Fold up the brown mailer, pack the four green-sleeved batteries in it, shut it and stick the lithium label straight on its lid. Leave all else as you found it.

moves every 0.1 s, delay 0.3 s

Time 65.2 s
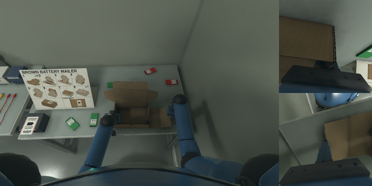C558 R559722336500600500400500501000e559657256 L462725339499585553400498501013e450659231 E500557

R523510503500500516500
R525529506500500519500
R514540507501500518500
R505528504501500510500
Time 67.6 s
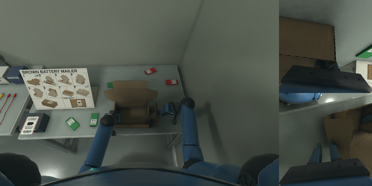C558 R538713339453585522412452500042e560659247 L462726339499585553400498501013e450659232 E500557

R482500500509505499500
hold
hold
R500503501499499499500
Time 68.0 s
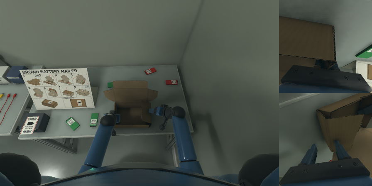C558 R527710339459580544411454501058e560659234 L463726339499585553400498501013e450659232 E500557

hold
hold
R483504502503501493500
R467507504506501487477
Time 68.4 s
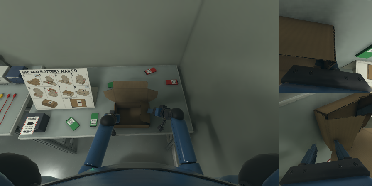C558 R527710339458579544411453500058e560659234 L463726339499585553400498501013e450659231 E500557

R471511503506501484500
R485514502505501482500
R497519501503500482500
R503523501501500483500
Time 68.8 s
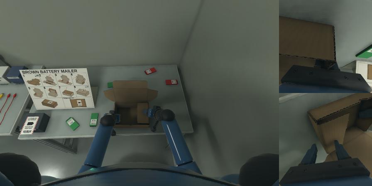C558 R518712340469581549406465499058e561659235 L462726339499585553400498501013e450659232 E500557

R503526500500500485500
R502527501499500489500
R502516502499500494500
R501506501
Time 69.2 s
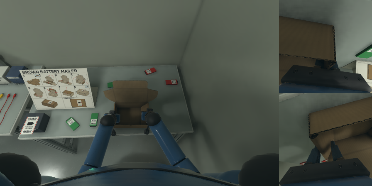C558 R517721340494584554400494499036e559659240 L462726339499585553400498501013e450659232 E500557

hold
hold
R504501501500500500490
R507501501500500500490
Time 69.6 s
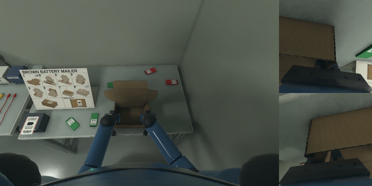C558 R517725340499585553400499499036e558659242 L463726339499585553400498501013e450658231 E500557

R508500501499500500474
R507500501
R506501501500500499500
hold
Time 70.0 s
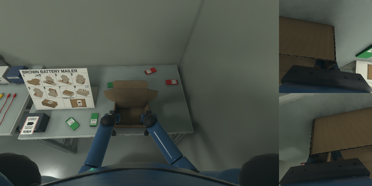C558 R519725340498585553400499498029e559659241 L463726339499585553400498501013e450659231 E500557

hold
R503502501500500497500 L498505502501499502500
R505502500500501495500 L498502503
R505505500 L498504503501498502500
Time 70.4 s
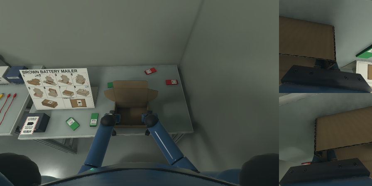C558 R520725340498585553400499499014e559659241 L463726339498585553400498501013e450659232 E500557

R505508500500500496500 L497507503501499503500
R504513500500500495500 L497511502501499504500
R504517500 L497515502501499505500
R504518500499500495500 L498517502500499506500
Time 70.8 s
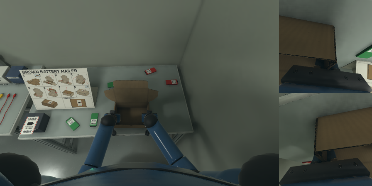C558 R521725340501585553400502499014e559659241 L463726339498585553400497500013e450659232 E500557

R504518500499500493500 L498517502500499507500
R504517500500501492500 L499516502500499507504
R502515501501500493500 L498516502500499508500
hold
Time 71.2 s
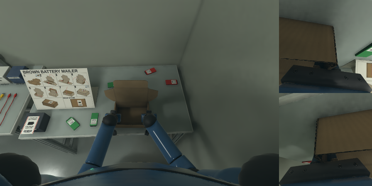C558 R521727341505585552400507499016e558659245 L462727341494585553400493501016e450659235 E500557

R502515501
hold
hold
hold
hold
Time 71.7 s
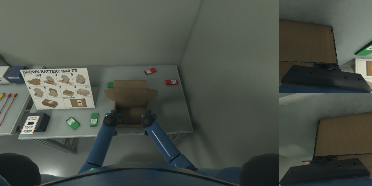C558 R521727341507585552400509498016e557659245 L462726341492585553401490501017e450659235 E500557

R502515501501501494519 L499516502500498505519
L499516502500498506500
R502515501501502494500
R502514501501502494500 L500515502500498506500
R501514501501501494500
R501512502502501494500 L499513503502498505500
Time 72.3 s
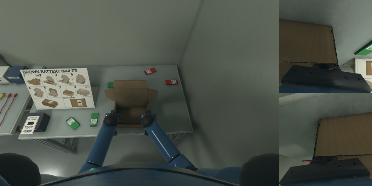C558 R521727341508585552401510498017e557659245 L462726341491584553401489501017e450659235 E500557

R501512502
hold
hold
hold
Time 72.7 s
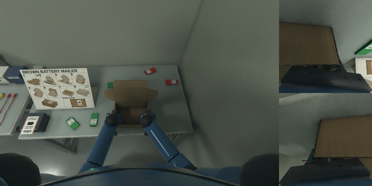C558 R521727340511585551401514497035e556659246 L462727340488585551401485502036e450659236 E500557

R501493502 L499495503
R501474502503503498496 L499478503503497502532
R499459503504502499500 L499464504503498502500
R499458499 L499460499501499501500
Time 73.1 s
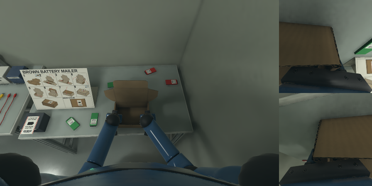C558 R521727340511585551401515497035e557659245 L462727340488585551401485502036e450659235 E500557

R501465495502500500500 L495465496496499498500
R505475492501499501500 L489474496491498496500
R519488489 L480484497488498496500
R534499487 L473493498487498496500
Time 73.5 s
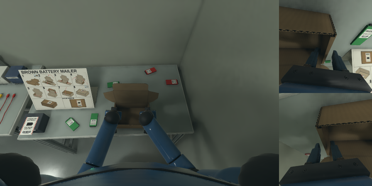C558 R521710339513584553401516499031e559659240 L462712339486585551401483500060e450658232 E500557

R542508484 L467505496486498496500
R545513480500501499500 L464514494485498496500
R547515477 L461519492485498496500
R543514478 L459521490485498496500
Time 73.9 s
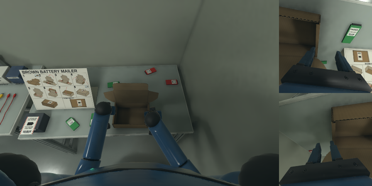C558 R532706333512584554401515498031e564658230 L452706337490593534400490499068e452659238 E500557

R525509487500500499500 L459521490484498496500
R508503497 L462519492485498496500
L477512496491498498500
hold
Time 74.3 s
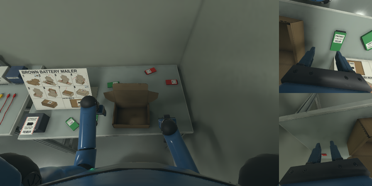C558 R551712324513584553401516499031e566656217 L434714334497599511400497498068e449658250 E500557

L500501499
L501499499500500500500
hold
L500500500
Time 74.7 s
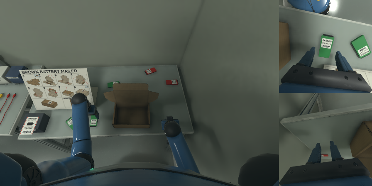C558 R552712324514584553401517499031e567656216 L427718331500600500400500496068e448657254 E500557

hold
hold
R500500500 L500501501
R500500499 L501501501
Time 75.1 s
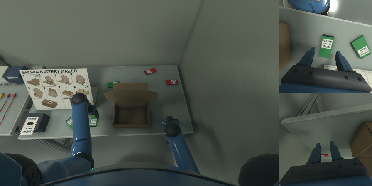C558 R552712324514584553401517499031e566656217 L426718332500600500400500496068e447657255 E500557

hold
L500500500
hold
R500500500
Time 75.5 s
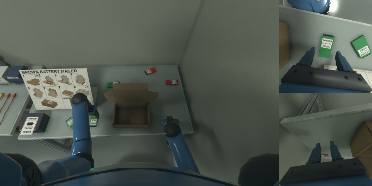C558 R552712324514584553401517499031e566656216 L426719332500600500400500496068e447657255 E500557

L499508500
L498522498500501500500
L498527498500501500479
L499521499
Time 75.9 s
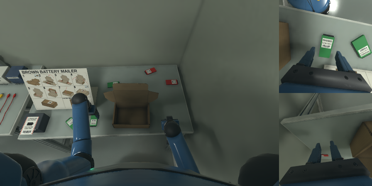C558 R552712324514584553401517499031e566656216 L426719332500600500400500496068e447657255 E500557

L500512500
L500505500
hold
hold
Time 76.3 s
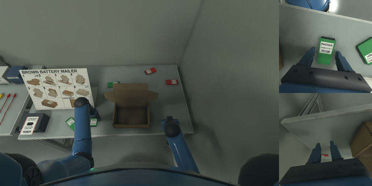C558 R552712324514584553401517499031e566656216 L426729331500600500400500497058e447657256 E500557

L500500499500500500490
hold
L500500500
hold
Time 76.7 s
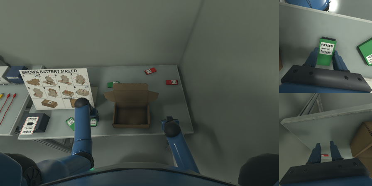C558 R552712324514584553401517499031e566656216 L426730331500600500400500497048e447657256 E500557

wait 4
L501499499
hold
hold
hold
L503483500
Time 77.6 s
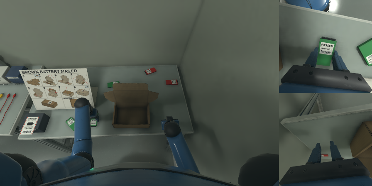C558 R552712324514584553401517499031e566656216 L426730331500600500400500497047e447657255 E500557

L509466500500500501500
L521462499499500501500
L533466498498499501500
L542473499
L547479499
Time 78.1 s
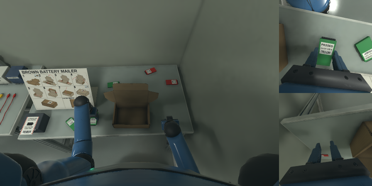C558 R552712324514584553401517499031e566656216 L429720331499600500400499497047e449658253 E500557

L549483499499501499500
L550485500
L551488502499501499500
L552492503
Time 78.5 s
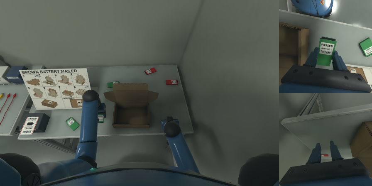C558 R552712324514584553401517499031e566656216 L448709331498600499400498497047e451658252 E500557

L552496503500501499500
L553500503
L553502505500501499500
L552503507501501499500
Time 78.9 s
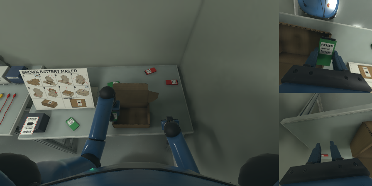C558 R552712324514584553401517499031e566656216 L467704332498600498400498498047e455657255 E500557

L552505508502501499500
L548506507
L530504504
hold
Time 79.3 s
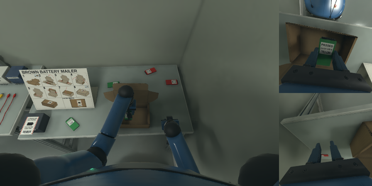C558 R552712324514584553401517499031e566656216 L493705334499600499400499500047e463655263 E500557

hold
hold
hold
L501519500
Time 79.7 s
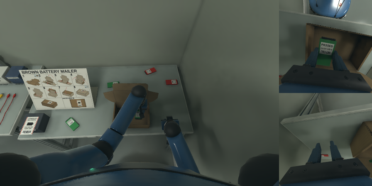C558 R552712324514584553401517499031e566656216 L503707336499600500400499500047e466654266 E500557

L501538501500500499500
L500545501
L500542500
L500529499
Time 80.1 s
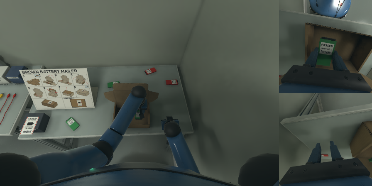C558 R552712324514584553401517499031e566656217 L504710336499600500400499500047e466654266 E500557

L500515499501500500517
L500506500
hold
hold
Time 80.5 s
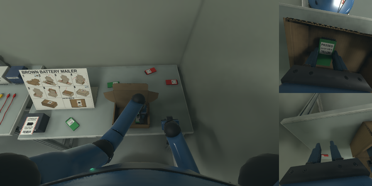C558 R552712324514584553401517499031e566656216 L504728336500600500400500500047e467653267 E500557

hold
hold
L497483499500498500500
L491466498500495499504
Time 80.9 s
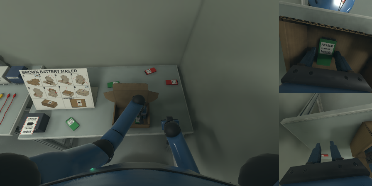C558 R552712324514584553401517499031e566656216 L504729336500600500400500500064e467653267 E500557

L479463496500490499500
L466467495500485500500
L456474494500484501500
L451481493499485501500
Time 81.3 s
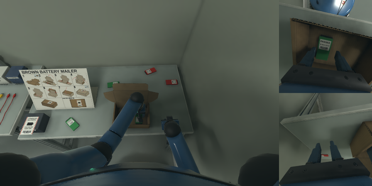C558 R552712324514584553401517499031e566656216 L499718335501600501400501492064e463655263 E500557

L449486492499485501500
L448489493499485501500
L448493493499487501500
L447497494500488501500
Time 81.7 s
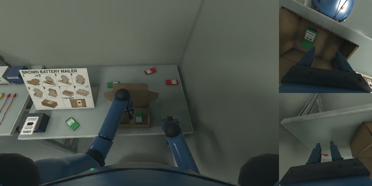C558 R552712324514584553401517499031e566656216 L479708333500600501405501468068e456657256 E500557

L447501493500488501500
L446504494500489501500
L447507494499490501500
L447508494499491501500
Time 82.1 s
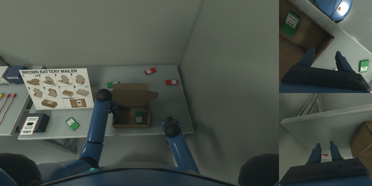C558 R552712324514584553401517499031e566656216 L455707330500600500413500451068e452658250 E500557

L447508495500492501500
L447509496500492500500
L447509497500492500500
L447510498500492501500
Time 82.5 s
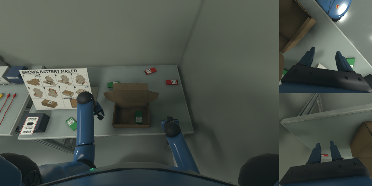C558 R552712324514584553401517499031e566656216 L432710327500600500421500439068e449658249 E500557

L447511498500493501500
L448511498500493501500
L448512497501493501500
L451511496501493500500
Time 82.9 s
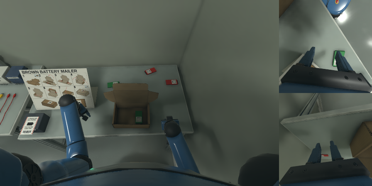C558 R552712324514584553401517499031e566656216 L409714326501600500429500430068e444657254 E500557

L470506497
L489502499
hold
L501499500
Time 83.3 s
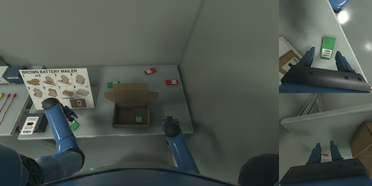C558 R552712324514584553401517499031e566656216 L390719324501600500435501424068e437655260 E500557

hold
hold
L500515499499499501500
L500528499499499501479
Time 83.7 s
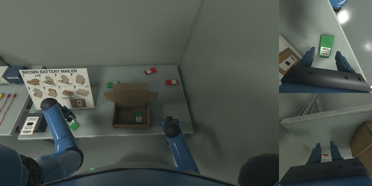C558 R552712324514584553401517499031e566656216 L390719324501600500435501424068e436655260 E500557

L500525499
L500516499
L500508500
L500502500
